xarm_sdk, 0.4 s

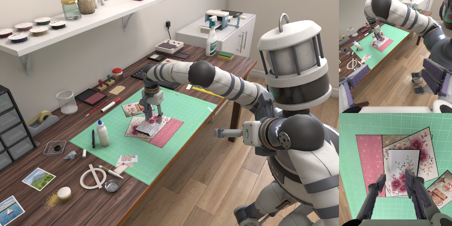R 444 -418 57, 0 0 -100, 74 -68 0, 48. L 273 47 329, 2 -78 -63, -99 7 -12, 120. Camera 542 493 763, -15 -79 -60, -98 20 -3
right.set_servo_cartesian([444.4, -417.7, 57.2, 179.7, 0.0, 47.4])
right.set_gripper_position(339)
left.set_servo_cartesian([273.1, 46.8, 328.6, -169.2, -50.0, -102.3])
left.set_gripper_position(850)

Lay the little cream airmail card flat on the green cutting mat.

right.set_servo_cartesian([485.9, -390.1, 72.5, 179.9, 0.0, 47.4])
left.set_servo_cartesian([273.5, 47.0, 328.0, -169.3, -50.0, -102.2])
